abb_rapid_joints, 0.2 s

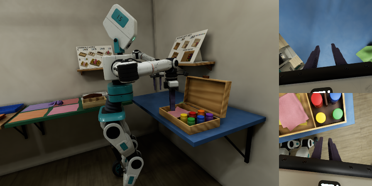R joints 79 91 -76 126 -89 92 -133, 320 -397 936, 0 -1 -100, -21 -98 0, 20. L joints 116 41 -121 113 -77 71 -35, 417 185 928, 0 0 -100, 99 -16 0, 43. Torso joints 356. Base. Camera -1 -1155 1234, 17 96 -23, 98 -19 -8
T_ROB_R: MoveAbsJ [78.8,91.5,-76.0,126.5,-88.6,92.1,-133.0], vmax, fine, tool0;
T_ROB_R: g_MoveTo 19.6;
T_ROB_L: MoveAbsJ [116.0,41.4,-120.7,112.8,-76.6,71.2,-35.1], vmax, fine, tool0;
T_ROB_L: g_MoveTo 43.0;
Set_torso [356.5];
Set_base [0.0,0.0,0.0];

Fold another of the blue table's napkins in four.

T_ROB_R: MoveAbsJ [78.8,91.2,-76.0,126.5,-88.6,92.3,-132.9], vmax, fine, tool0;
T_ROB_L: MoveAbsJ [116.0,41.8,-120.8,113.0,-76.8,71.1,-35.2], vmax, fine, tool0;
Set_base [0.0,0.0,-3.5];
